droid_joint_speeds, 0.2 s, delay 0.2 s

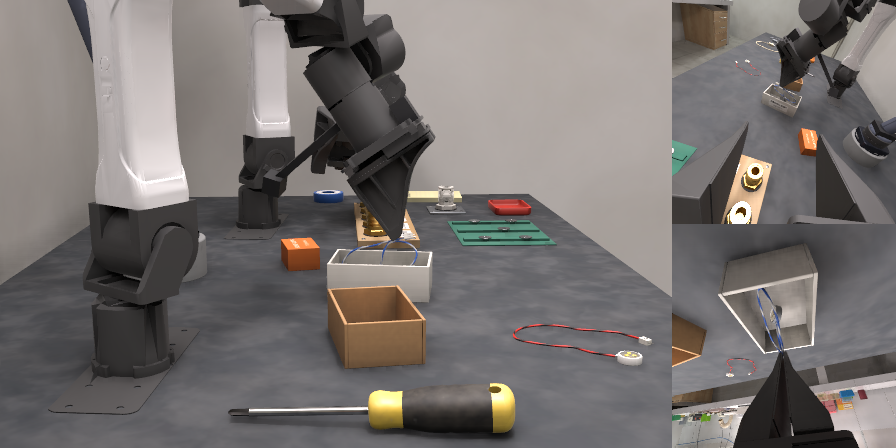R joints 56 -1 118 44 119 56, 276 -67 73, 56 -5 -83, 7 100 -1, 2. L joints -28 0 144 86 23 43, 233 201 158, 17 -95 -25, -97 -20 10, 75. Camera 296 -958 258, -9 98 -20, 100 9 -1

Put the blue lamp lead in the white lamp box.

[0.03, 0.23, 0.07, -0.27, 0.01, 0.02, 0.97, 0.00, 0.00, 0.00, 0.00, 0.00, 0.00, 0.00]
